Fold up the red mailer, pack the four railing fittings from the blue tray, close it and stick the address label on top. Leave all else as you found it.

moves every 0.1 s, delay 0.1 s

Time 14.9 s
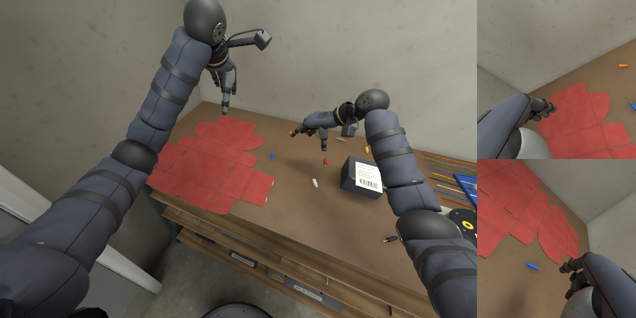C545 R556604379503599517414494551071t515488623i515605624m506543575r490540566l478539560e589591293 L492562374500600500486500401096t515512623i521394624m504394625r487393622l472396602e441572325 E508545

R459500507503487495500e472496514
R466499504503489496500e477497511
R473499502502492497500e482498508
R481499501502494498500
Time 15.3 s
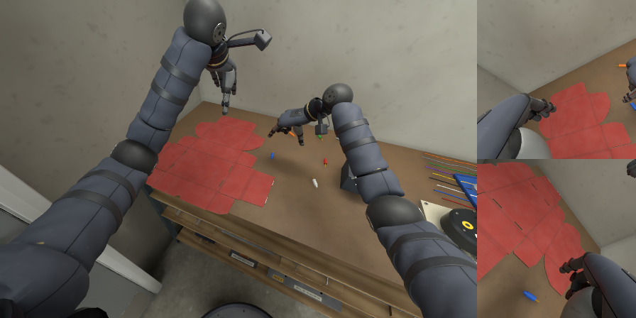C545 R539604382507597522406499535071t515488623i515605624m506543575r490540566l478539560e578589298 L493562374500600500486500401096t515512623i521394624m504394625r487393622l472396602e441572325 E508545

R489499501501496499500
R496500500
R499500500500500500500
hold
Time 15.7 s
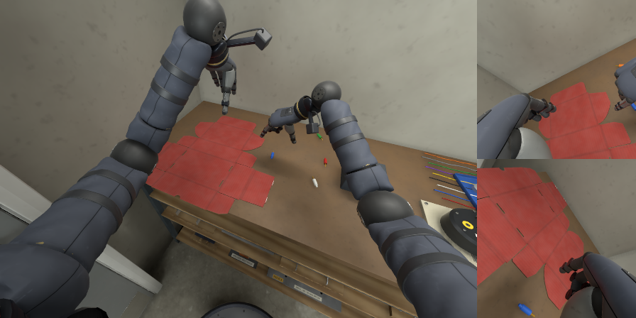C545 R535603382507597523405500530071t515488623i515605624m506543575r490540566l478539560e576589299 L492562374500600500486500401096t515512623i521394624m504394625r487393622l472396602e441572325 E508545

hold
hold
R501504504t500505502i500490502
R502509508t500512501i500483498
R501511510i500484497
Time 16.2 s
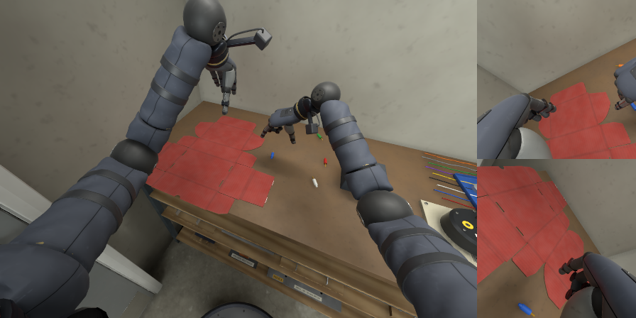C545 R536605384507597523405500530061t515493624i515595625m506543575r490540566l478539560e576588300 L493562374500600500485500401096t515512623i521394624m504394625r487393622l472396602e441572325 E508545

R501510510t500511499i500487488
R501510510t500510494i501488485
R502510510t500512487i501490487
R502510510t500511484i501490494
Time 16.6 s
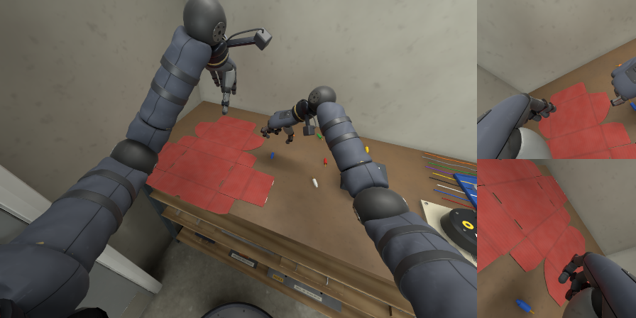C545 R536610389507597523405500530036t516509619i516577609m506543575r490540566l478539560e574587301 L493562374500600500485500401096t515512623i521394624m504394625r487393622l472396602e441572325 E508545

R501510510t501511488i501491499
R500510508t501512494i500495500
R501511505t501510498i500496500
R501512502t500500499i501496499m500500499l501500499
